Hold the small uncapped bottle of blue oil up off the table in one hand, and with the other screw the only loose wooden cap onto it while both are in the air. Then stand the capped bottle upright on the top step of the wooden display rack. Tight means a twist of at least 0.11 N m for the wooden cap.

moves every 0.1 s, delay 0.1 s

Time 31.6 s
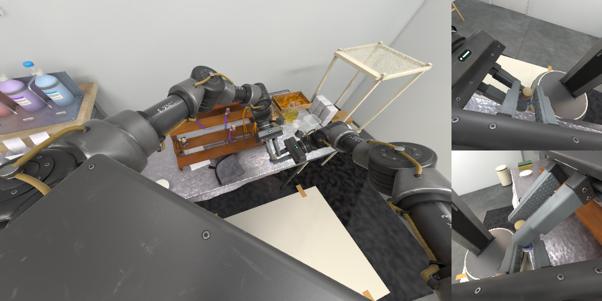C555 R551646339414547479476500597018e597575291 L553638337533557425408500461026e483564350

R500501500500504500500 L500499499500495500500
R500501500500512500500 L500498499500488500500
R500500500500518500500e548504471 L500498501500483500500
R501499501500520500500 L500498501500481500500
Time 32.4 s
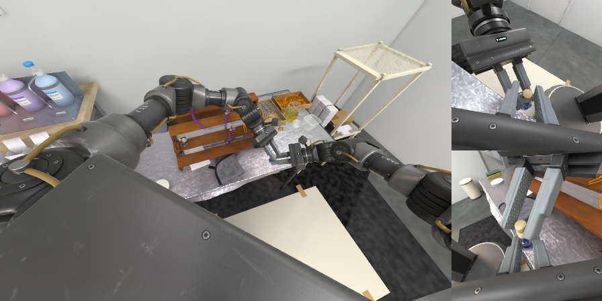C555 R551646339413547515517500598018e622582271 L554637338560558444432500427026e455574356

R500499501500520500500 L500500501500480499500
R500500501500520500500e514522467 L500500501500480499500
R501500501500520500500 L501500501500480500500
R501500501501520500500 L501499501500481500500
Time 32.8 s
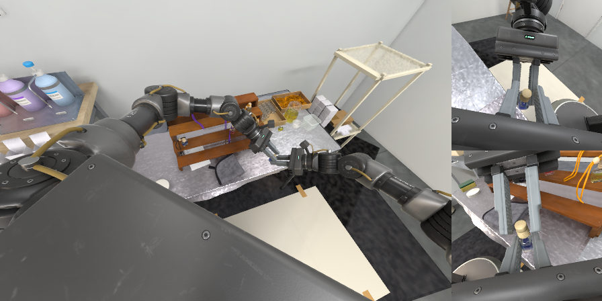C555 R551647340421548539544500590018e628590258 L554637338573558463455500411026e443581355

R501499501501520500500 L501499501500481500500
R500500500500520500500 L500500502500480500500
R500500500500519500500 L500500501500480499500
R500500501501519501500 L500500501500480499500
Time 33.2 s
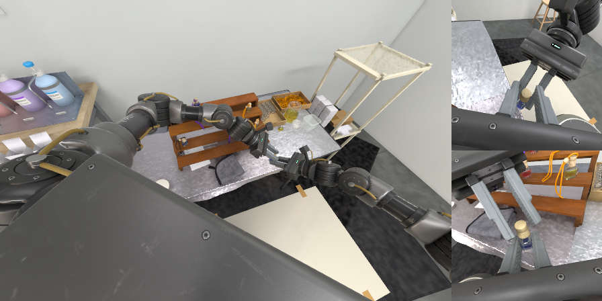C555 R551646340433548557565500576018e630595250 L554637339580558482478500402026e438585353

R501500501501520501500 L500500501500481500500
R501500500500520500500 L500500501500481500500
R501500500500520500500 L500500501500480500500
R500499501500519500500 L500502501500480500500
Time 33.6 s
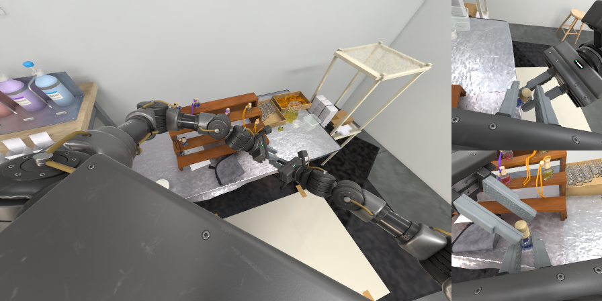C555 R551646341451547573583500556018e628602244 L554637340582557504506500400026e435591350

R500499500500516500500 L500503500500484500500
hold
hold
hold
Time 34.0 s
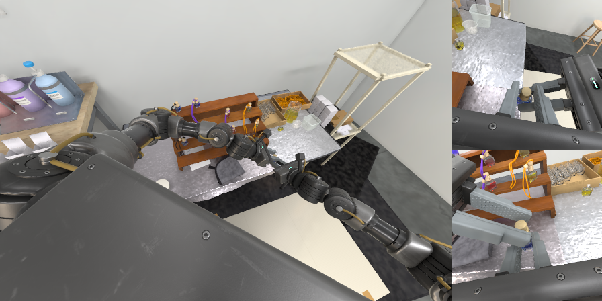C555 R552646341465547581592500540018e625608241 L554638340580557519523500403026e437596347

L500500500500500500475
hold
R500500500
hold
